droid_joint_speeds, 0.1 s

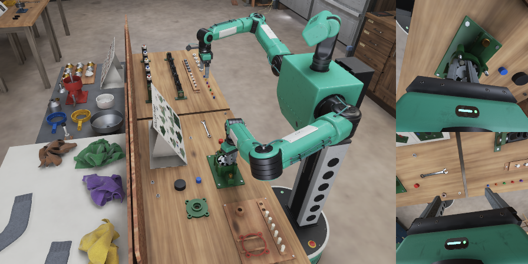R joints 1 102 4 115 103 -89 25, 436 -504 294, 0 0 -100, 0 -100 0, 110. L joints 90 23 -110 118 -100 72 28, 428 40 85, -1 0 -100, 93 37 0, 22. Torso joints 697. Base. Camera 818 1016 1083, -17 -76 -62, -98 22 1

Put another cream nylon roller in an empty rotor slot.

[-0.01, 0.01, 0.01, 0.00, 0.00, 0.00, 0.00, 0.00, 0.17, 0.10, 0.13, 0.13, 0.21, 0.12, -0.03, 0.80, -0.001, 0.000, 0.000, 0.00]
